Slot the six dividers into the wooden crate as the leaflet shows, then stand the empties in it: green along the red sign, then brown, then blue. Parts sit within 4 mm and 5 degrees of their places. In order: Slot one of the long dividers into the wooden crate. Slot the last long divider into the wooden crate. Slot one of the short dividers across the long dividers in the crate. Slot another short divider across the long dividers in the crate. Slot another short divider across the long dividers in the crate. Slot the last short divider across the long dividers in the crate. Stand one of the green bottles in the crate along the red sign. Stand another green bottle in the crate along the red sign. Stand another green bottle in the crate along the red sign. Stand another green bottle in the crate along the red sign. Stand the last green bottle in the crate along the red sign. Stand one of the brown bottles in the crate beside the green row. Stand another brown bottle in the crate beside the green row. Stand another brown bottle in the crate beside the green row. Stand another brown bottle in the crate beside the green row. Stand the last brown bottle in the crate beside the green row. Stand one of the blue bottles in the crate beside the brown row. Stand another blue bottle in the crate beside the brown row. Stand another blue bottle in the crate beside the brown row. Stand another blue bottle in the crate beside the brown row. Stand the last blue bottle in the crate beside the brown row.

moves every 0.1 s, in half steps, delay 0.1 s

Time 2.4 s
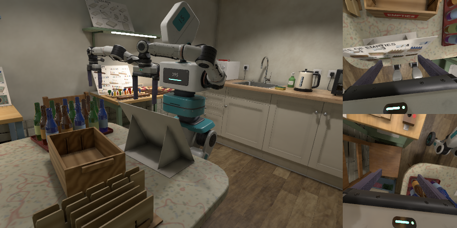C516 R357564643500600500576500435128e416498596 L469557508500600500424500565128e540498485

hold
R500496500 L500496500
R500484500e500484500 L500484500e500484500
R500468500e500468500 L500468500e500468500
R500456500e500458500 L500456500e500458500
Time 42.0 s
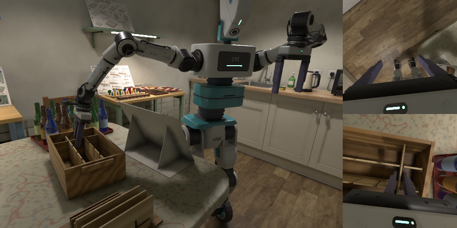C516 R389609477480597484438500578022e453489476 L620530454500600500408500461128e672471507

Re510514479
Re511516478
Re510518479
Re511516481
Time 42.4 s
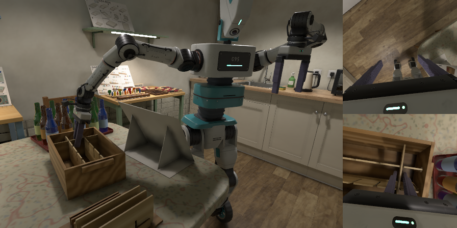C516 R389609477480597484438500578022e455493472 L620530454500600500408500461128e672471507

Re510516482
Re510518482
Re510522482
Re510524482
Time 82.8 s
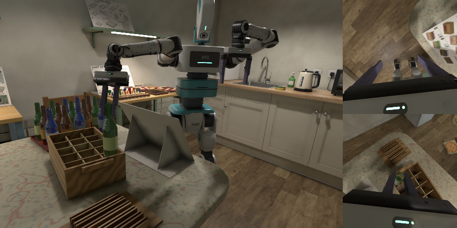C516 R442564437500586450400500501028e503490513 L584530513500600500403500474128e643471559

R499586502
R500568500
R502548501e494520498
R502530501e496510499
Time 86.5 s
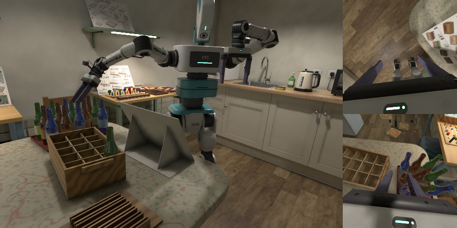C516 R368565524450574455433500575052e460489519 L584530513500600500403500474128e643471559

R435500581496522505500
R439502577499522504500
R452500559499518504500e461506524
R466500542499512504500e474498517
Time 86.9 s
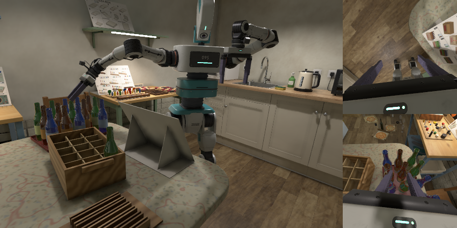C516 R354565542441572463446500584052e449492525 L584530513500600500403500474128e643471559

R481500525e487500509
R490500512
R496500505500502500500
hold
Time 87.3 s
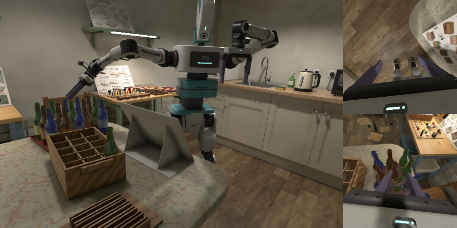C516 R350565546439571464449500586052e446492527 L584530513500600500403500474128e643471559

hold
hold
hold
R500518500
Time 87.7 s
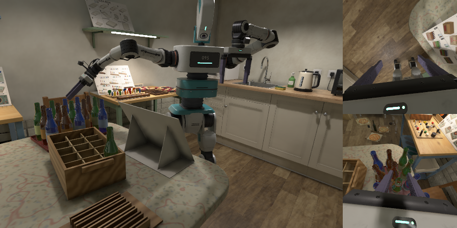C516 R350566546439571465450500587052e446492526 L584530513500600500403500474128e643471559

R498536499
R498546499
R501550498
R500544500
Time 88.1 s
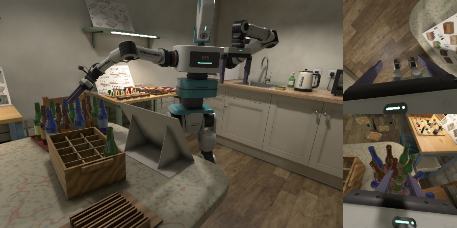C516 R350575546439571465450500587052e444495528 L584530513500600500403500474128e643471559

R500534500500500500460
R500520500500500500460
R500508500500500500460
hold
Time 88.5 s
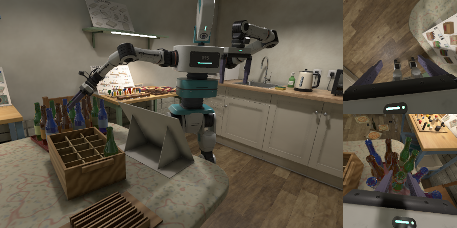C516 R350580546439571465450500587038e443497528 L584530513500600500403500474128e643471559

R500500500500500500462
hold
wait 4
R500468500
R500436500
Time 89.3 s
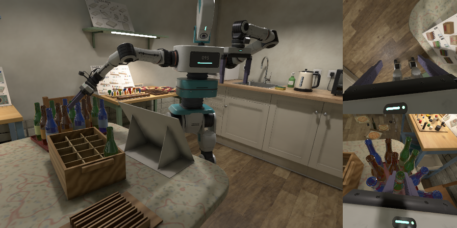C516 R350579546439571465450500587028e444496528 L584530513500600500403500474128e642471559

R500410500
R500396500e523464488
R500390500e525460490
R500392500
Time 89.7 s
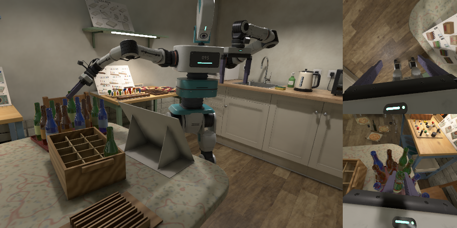C516 R350556546439571465450500587028e449489526 L584530513500600500403500474128e643471559

R500392500
R498390499
R501392496
R506398490
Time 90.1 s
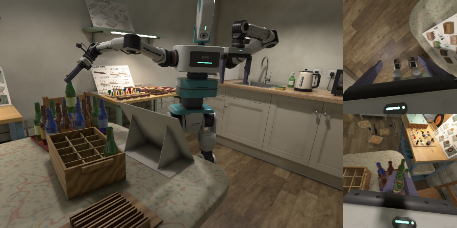C516 R350535546439571465450500587028e452483525 L584530513500600500403500474128e643471559

R521416470500490503500
R536440452499478502500
R549466437499470502500
R559484426500464500500
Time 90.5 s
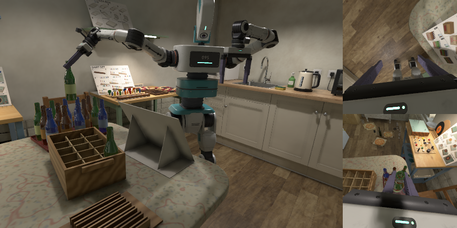C516 R356519538443571458441500581028e457478524 L584530513500600500403500474128e643471559

R564494420500462500500
R566498417500462500500
R568500416500462500500
R568500419500462500500
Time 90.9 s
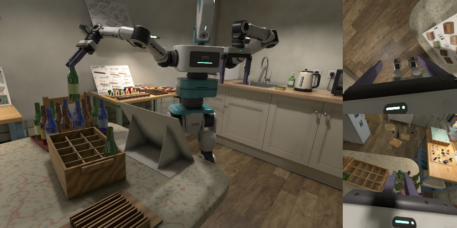C516 R370517521457571444421500561028e465476521 L584530513500600500403500474128e643471559

R568500419498462499500
R569498420498462499500
R569498420500462500500
R568498421500464500500
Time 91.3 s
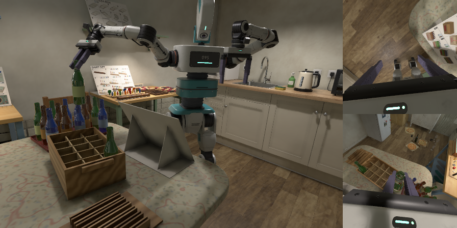C516 R387518501477571433405500532028e473475519 L584530513500600500403500474128e643471559

R568498421500464500500
R570498423500462500500
R570498423500462500500e523486501
R570498423500462500500e520476507
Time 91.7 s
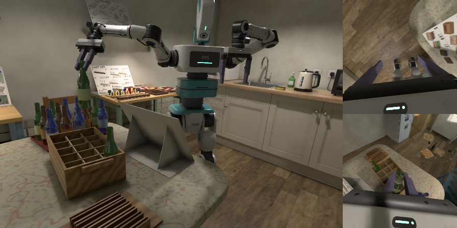C516 R401518485494571430400500508028e479474518 L584530513500600500403500474128e643471559

R570496423498464499500e517484504
R568498424498464499500
R568498424500462500500
R567500426500464500500
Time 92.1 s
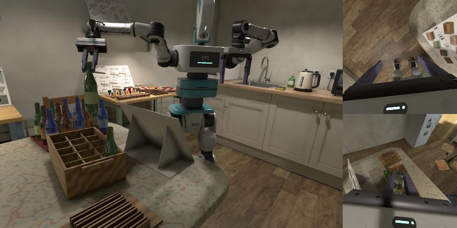C516 R418518466517571432403500475028e481473518 L584530513500600500403500474128e643471559

R566500430497464500500
R561502436497466500500
R545508451500476500500
R530514468500486500500
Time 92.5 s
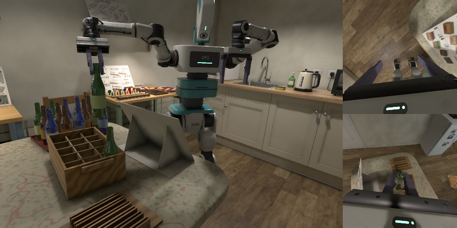C516 R431519452533571438412500453028e480475517 L584530513500600500403500474128e643471559

R513514485497492500500
R504508495
R500504500500500500500
hold
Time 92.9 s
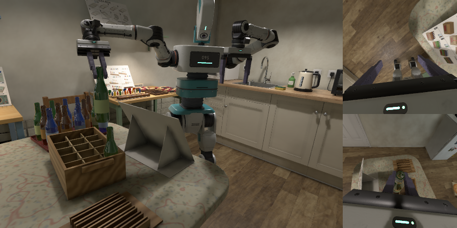C516 R433521450536570438414500450028e480477517 L584530513500600500403500474128e643471559

hold
hold
hold
R500520500
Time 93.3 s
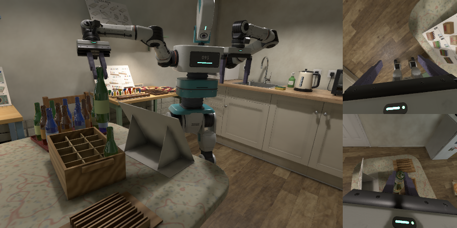C516 R433522450535571439414500450028e480477517 L584530513500600500403500474128e643471559

R500546500503500500500
R500572500
R500590500503500500500
R500600500
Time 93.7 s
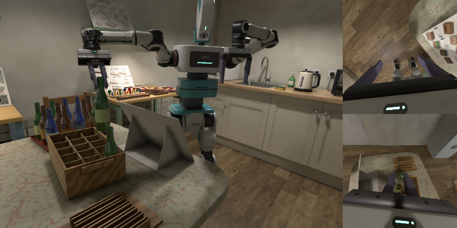C516 R433536450536571440414501450028e481484514 L584530513500600500403500474128e643471559

R499602502
R500604503
R502604501
R500600500
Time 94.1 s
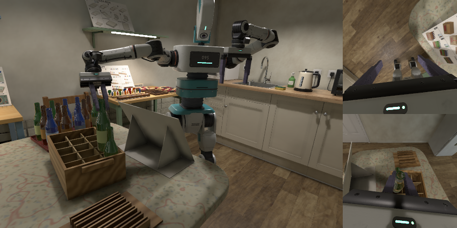C516 R433560450536572440414501450028e480496512 L584530513500600500403500474128e643471559

R500592500
R499572502
R500550503
R502532501
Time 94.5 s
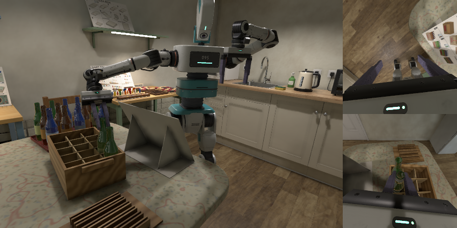C516 R433576450536572440414501450028e477505512 L583530513500600500403500474128e643471559

R500522500500502500524
hold
hold
hold
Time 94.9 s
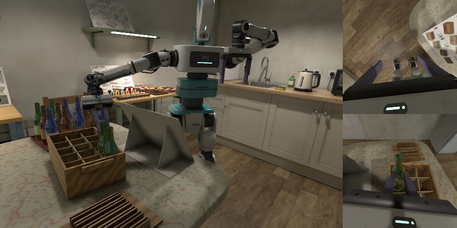C516 R433579450535572440413501450036e477506512 L584530513500600500403500474128e643471559

R500502500
hold
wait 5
R501500498
hold
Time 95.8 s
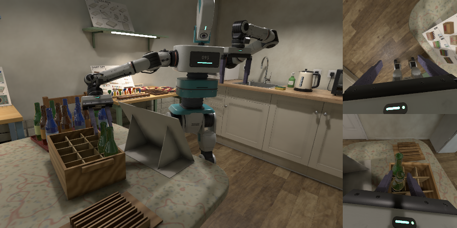C516 R433579450535572440413501450052e477506512 L584530513500600500403500474128e643471559

hold
hold
R500470500
R496438502
R484428510502506501500
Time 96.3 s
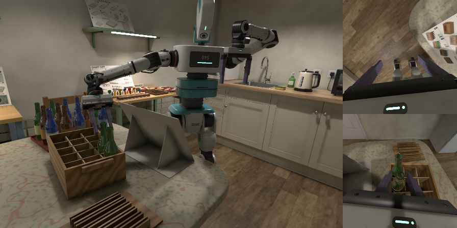C516 R433573450535572440413501451052e478503512 L584530513500600500403500474128e643471559

R469434518500514500500
R448460529501524498500
R432486539500532500500
R424498542500536500500
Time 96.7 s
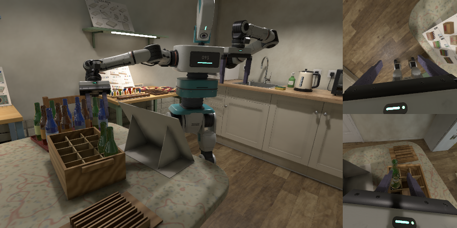C516 R425563455526572436407501463052e478496512 L584530513500600500403500474128e643471559

R422500544500538500500
R423502547500538500500
R420502547499538502500
R420500547500538500500
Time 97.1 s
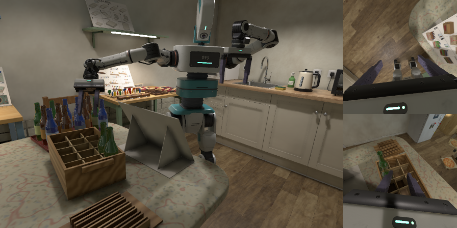C516 R405563466504572430400501495052e475496513 L584530513500600500403500474128e643471559

R423500547500536500500
R423500547499536502500
R421502548500538500500
R423502549500538500500
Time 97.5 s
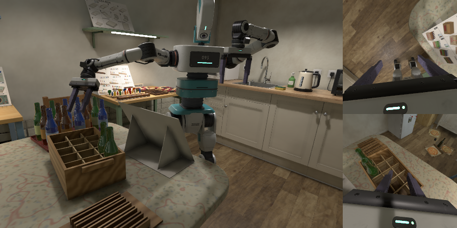C516 R387564476485572432403501523052e470496515 L584530513500600500403500474128e643471559

R423500549500536503500
R421500551502538501500
R423500549500538500500
R424502551500538500500
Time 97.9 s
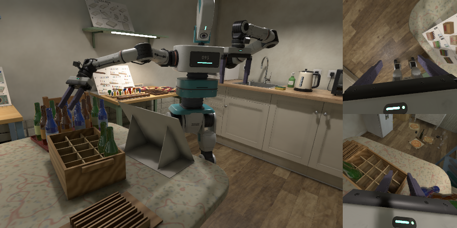C516 R370564487466572439413501550052e465496516 L584530513500600500403500474128e643471559

R424502551500536503500
R423500552500536503500
R423500552500538500500
R424500554500538500500
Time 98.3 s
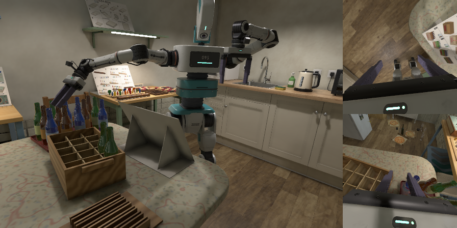C516 R355564497452571449428501569052e458498519 L584530513500600500403500474128e643471559

R426500552500538503500e468504515
R424500554500538503500
R427500553502538501500
R427500553502536501500
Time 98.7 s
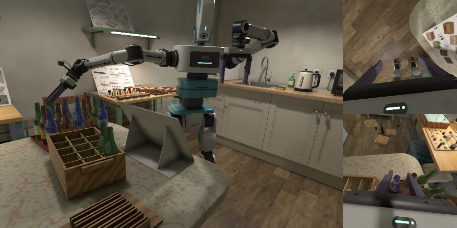C516 R338564509439571465451501587052e451500522 L584530513500600500403500474128e643471559

R427500553500536500500
R426500555499538502500
R429500555500538503500
R436500550502534501500
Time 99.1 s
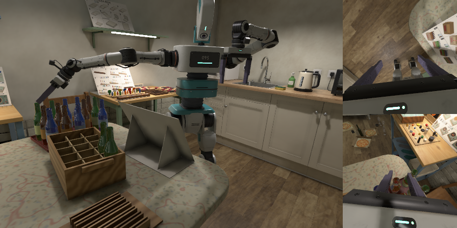C516 R320564522431571486480500598052e441505530 L584530513500600500403500474128e643471559

R441500544500532500500
R458502533499524502500
R475504520499516502500
R487502509
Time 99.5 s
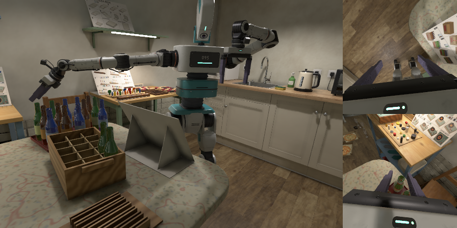C516 R311565529430571499497499600052e432511539 L583530513500600500403500474128e643471559

R492502506
R495502503499502502500
R499502502
R500500500500500500500
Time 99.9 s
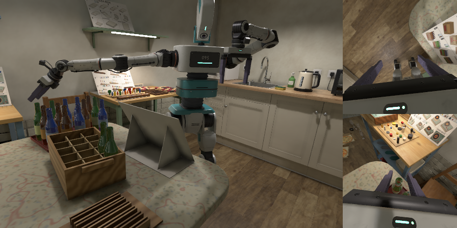C516 R309565531429570500500500600052e431511540 L584530513500600500403500474128e643471559

hold
R500500500
hold
hold
hold
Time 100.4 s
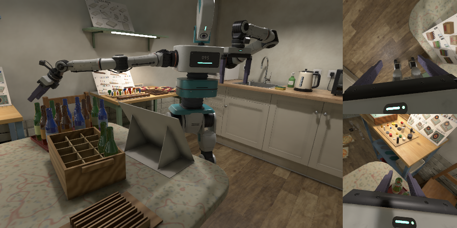C516 R309565531429571500500500600052e431511540 L584530513500600500403500474128e643471559

R500518500
R498538499
R498548499
R500548500
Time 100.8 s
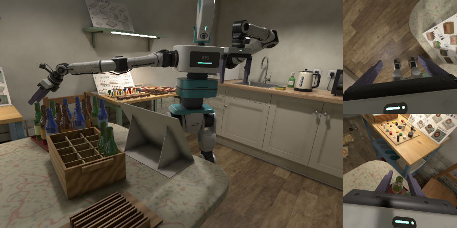C516 R309572530429571500500500600052e430515542 L584530513500600500403500474128e643471559

R500542500
R500534500500500500460
R500520500500500500460
R501508498500500497460
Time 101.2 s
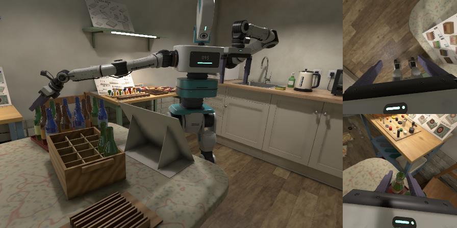C516 R309579530429570500500500600037e430519544 L584530513500600500403500474128e643471559

R503502500498500499460
R502502501500500500472
hold
hold
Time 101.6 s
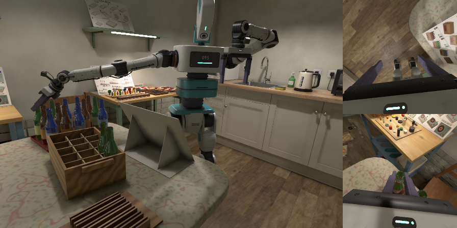C516 R309579530429571500500500600028e429519544 L584530513500600500403500474128e643471559

hold
hold
R500472500
R500438500
R499410502
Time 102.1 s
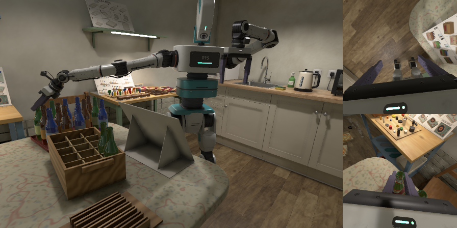C516 R309573530430571500500500600028e430515542 L583530513500600500403500474128e642471559

R500396500
R500392500
R498394499
R498394499
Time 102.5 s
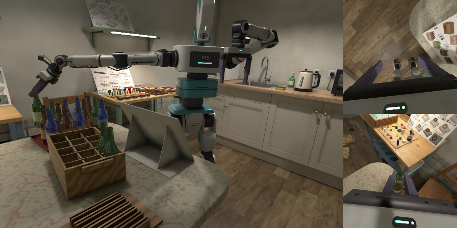C516 R309553530430572500500500600028e431504540 L584530513500600500403500474128e642471559

R501394498500498503500
R511396491500492503500
R524400481500486503500
R543412469500478503500
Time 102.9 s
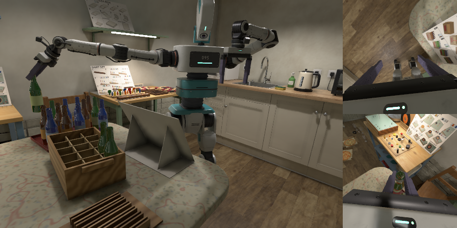C516 R312528528430571496494500600028e433493538 L583530513500600500403500474128e642471559

R562430456499472502500
R577456448500468500500e570468447
R589480443503468500500e574478445
R592496440503468500500
